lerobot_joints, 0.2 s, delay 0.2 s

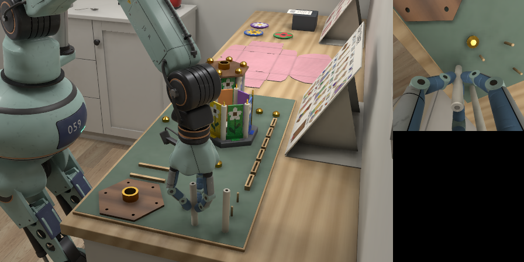R joints 28 48 77 4 48 -60, 520 -284 64, 1 0 -100, 87 49 0, 8, tips 0 -13 146, 11 6 146, -9 6 146. Torso joints 286. Base. Camera 767 -1017 634, -28 84 -46, 95 32 0
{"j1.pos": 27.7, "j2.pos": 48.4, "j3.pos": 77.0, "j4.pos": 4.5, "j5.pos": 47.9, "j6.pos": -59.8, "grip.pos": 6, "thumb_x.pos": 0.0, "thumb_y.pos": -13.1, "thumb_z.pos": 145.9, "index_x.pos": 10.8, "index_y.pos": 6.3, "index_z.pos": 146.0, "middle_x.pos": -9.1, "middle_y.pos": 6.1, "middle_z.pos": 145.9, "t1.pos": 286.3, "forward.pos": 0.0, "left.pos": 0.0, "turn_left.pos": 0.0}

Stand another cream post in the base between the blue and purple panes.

{"j1.pos": 27.4, "j2.pos": 44.9, "j3.pos": 77.5, "j4.pos": 4.2, "j5.pos": 50.9, "j6.pos": -59.2, "grip.pos": 0, "thumb_x.pos": 0.0, "thumb_y.pos": -5.5, "thumb_z.pos": 142.1, "index_x.pos": 0.6, "index_y.pos": 0.8, "index_z.pos": 140.4, "middle_x.pos": -0.1, "middle_y.pos": -0.1, "middle_z.pos": 140.1, "t1.pos": 286.3, "forward.pos": -0.1, "left.pos": 0.2, "turn_left.pos": 0.0}
